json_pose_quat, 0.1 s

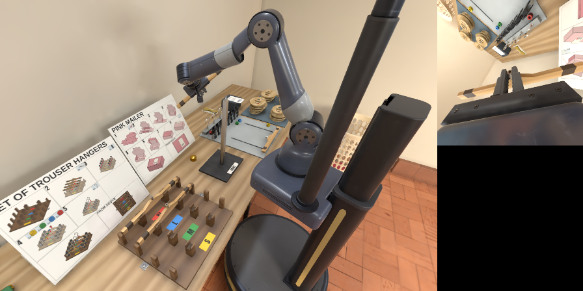R 581 40 339, 34 -69 -63, 34 72 -61, 11. Base. Camera -172 708 776, 55 -58 -60, -71 -71 4
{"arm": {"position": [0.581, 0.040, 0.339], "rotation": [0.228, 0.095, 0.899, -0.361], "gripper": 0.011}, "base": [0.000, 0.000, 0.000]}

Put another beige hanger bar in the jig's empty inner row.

{"arm": {"position": [0.571, 0.103, 0.354], "rotation": [0.246, -0.039, 0.890, -0.381], "gripper": 0.000}}
